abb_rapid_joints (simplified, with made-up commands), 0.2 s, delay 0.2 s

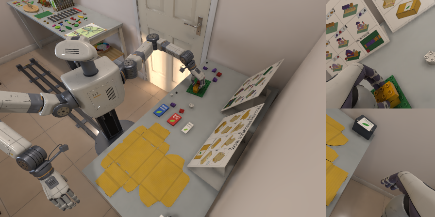R joints 1 136 -12 124 102 -25 38, 462 -377 130, 0 0 -100, 100 0 0, 96, tips 15 -12 123, 21 106 124, 4 106 125, -13 107 122, -28 104 102. L joints 89 118 -85 118 79 -58 21, 351 575 67, 0 1 -100, -95 -31 0, 25, tips 15 -27 124, 23 -67 125, 6 -67 125, -10 -43 56, -22 -42 51. Torso joints 499. Base. Camera 882 -186 930, -48 40 -78, 66 75 -2
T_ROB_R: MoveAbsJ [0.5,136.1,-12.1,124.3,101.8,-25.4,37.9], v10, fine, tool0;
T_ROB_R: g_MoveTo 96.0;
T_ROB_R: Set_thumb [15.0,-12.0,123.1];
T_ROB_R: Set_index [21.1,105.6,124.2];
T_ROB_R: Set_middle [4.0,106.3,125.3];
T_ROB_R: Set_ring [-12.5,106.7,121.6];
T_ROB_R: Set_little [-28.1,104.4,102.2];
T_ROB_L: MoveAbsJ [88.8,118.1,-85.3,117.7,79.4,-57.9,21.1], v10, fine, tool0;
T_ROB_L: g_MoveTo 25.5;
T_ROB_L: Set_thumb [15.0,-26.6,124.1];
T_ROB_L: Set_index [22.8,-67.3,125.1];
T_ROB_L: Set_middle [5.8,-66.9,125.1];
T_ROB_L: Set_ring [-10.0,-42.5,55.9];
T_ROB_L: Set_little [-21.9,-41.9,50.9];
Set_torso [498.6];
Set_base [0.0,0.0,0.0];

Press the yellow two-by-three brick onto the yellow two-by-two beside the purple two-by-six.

T_ROB_R: MoveAbsJ [0.1,136.4,-11.6,124.2,101.8,-25.4,38.3], v10, fine, tool0;
T_ROB_L: MoveAbsJ [87.9,118.2,-87.9,117.4,78.9,-55.4,21.1], v60, fine, tool0;
T_ROB_L: g_MoveTo 10.5;
T_ROB_L: Set_thumb [18.5,-59.0,111.2];
T_ROB_L: Set_index [21.3,-51.4,120.1];
T_ROB_L: Set_middle [5.6,-50.4,118.2];
T_ROB_L: Set_ring [-10.1,-42.8,55.8];
T_ROB_L: Set_little [-21.5,-41.9,50.9];
